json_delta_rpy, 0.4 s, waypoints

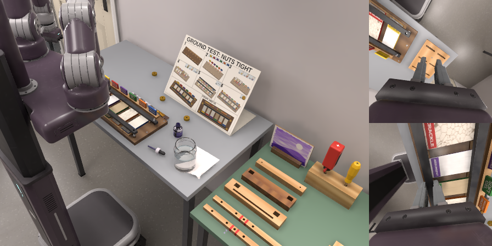R 246 78 882, 0 0 -100, 100 0 0, 18. L 243 409 1001, 0 0 -100, -42 91 0, 25. Base. Camera -330 -969 1828, 54 50 -68, 70 -72 2

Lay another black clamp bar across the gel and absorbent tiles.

{"right": {"position": {"x": -0.4, "y": -0.4, "z": -9.7}, "grip": 0.00}, "base": {"forward": -0.2, "left": -0.1, "turn_left": 0.0}}
